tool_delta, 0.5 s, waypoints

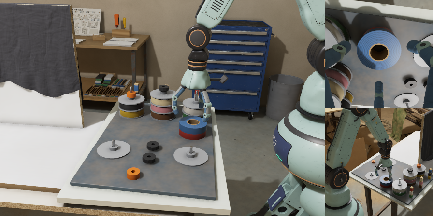R 115 403 887, 0 100 0, -50 0 -87, 102, tips 0 -59 146, 52 30 147, -51 30 146. Base. Camera 554, 1 41 91, 100 -2 0

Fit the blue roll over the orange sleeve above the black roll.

R499502534500500500487t500508500i495497500m507496500
